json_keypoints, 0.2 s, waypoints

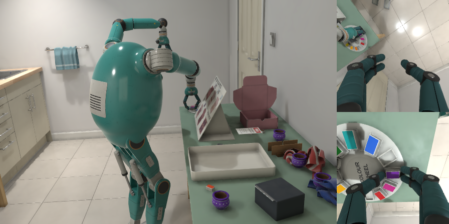R 518 83 25, 0 0 -100, -78 62 0, 34, tips 0 -26 145, 12 25 146, -12 25 146. L 500 328 359, 0 0 -100, -24 97 0, 34, tips 0 26 145, 12 -25 147, -12 -25 147. Base. Camera -893 -1449 660, 59 75 -30, 77 -63 -7
{"right": {"points": [518.5, 82.8, 144.5, 539.6, 66.0, 24.6, 497.4, 99.4, 24.5], "thumb": [0.0, -26.2, 145.3], "index": [11.5, 24.6, 146.0], "middle": [-11.5, 24.8, 146.4]}, "left": {"points": [500.7, 327.9, 479.0, 493.6, 354.5, 359.1, 506.6, 301.6, 359.0], "thumb": [0.0, 26.4, 145.4], "index": [11.5, -24.9, 146.9], "middle": [-11.5, -25.5, 146.7]}, "base": [0.0, 0.0, 0.000]}

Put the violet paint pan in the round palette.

{"right": {"points": [518.5, 82.8, 147.1, 540.2, 65.7, 27.1, 496.7, 99.9, 27.1], "thumb": [0.0, -27.8, 145.3], "index": [11.5, 26.6, 146.0], "middle": [-11.5, 27.1, 146.4]}, "left": {"points": [500.8, 327.9, 478.7, 493.6, 354.5, 358.7, 506.7, 301.4, 358.6], "index": [11.5, -25.6, 147.0], "middle": [-11.5, -25.0, 146.6]}, "base": [-0.1, -0.1, 0.000]}
